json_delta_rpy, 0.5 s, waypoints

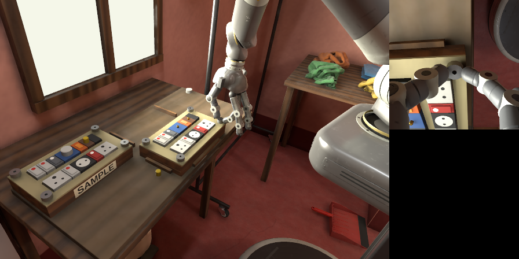R 509 49 94, 3 10 -99, -99 -16 -4, 15, tips 0 -19 175, 30 95 176, 0 20 177, -30 94 176. Camera 4 662 566, 59 -57 -57, -66 -75 7

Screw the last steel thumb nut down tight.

{"arm": {"position": {"x": -0.2, "y": 1.0, "z": -1.7}, "rotation": {"roll": 0.2, "pitch": 2.1, "yaw": -17.3}, "grip": 0.01, "thumb": {"thumb_x": 0.0, "thumb_y": 1.9, "thumb_z": 0.0}, "index": {"index_x": 0.0, "index_y": 13.8, "index_z": -7.3}, "middle": {"middle_x": 0.0, "middle_y": -6.4, "middle_z": -2.1}, "ring": {"ring_x": 0.0, "ring_y": 14.4, "ring_z": -7.4}}}
